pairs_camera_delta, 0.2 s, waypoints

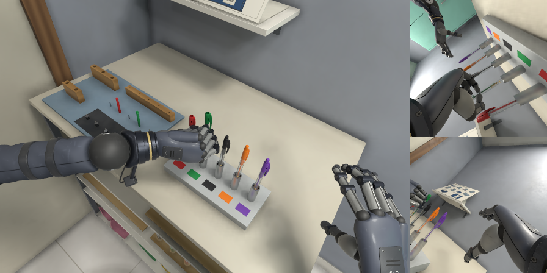R 227 112 432, -10 -37 92, 4 -93 -37, 96, tips 15 -12 123, 21 106 124, 4 106 125, -13 107 122, -28 104 102. L 9 -10 572, 54 -50 68, -83 -45 33, 0, tips 18 -35 106, 19 -54 108, 7 -44 65, -10 -42 58, -21 -41 53. Base. Camera 553, 8 -68 -72

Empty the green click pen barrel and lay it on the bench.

R: position x=+0 y=+0 z=+0 thumb thumb_x=+0 thumb_y=+0 thumb_z=+0 index index_x=+0 index_y=+0 index_z=+0 middle middle_x=+0 middle_y=+0 middle_z=+0 ring ring_x=+0 ring_y=+0 ring_z=+0 little little_x=+0 little_y=+0 little_z=+0 | L: position x=+1 y=-9 z=-10 grip=+1 thumb thumb_x=+0 thumb_y=-3 thumb_z=-2 index index_x=+1 index_y=+3 index_z=-2 middle middle_x=+0 middle_y=+0 middle_z=+0 ring ring_x=-1 ring_y=+0 ring_z=-1 little little_x=+0 little_y=+0 little_z=+0 | base forward=+0 left=+0 turn_left=+0.0
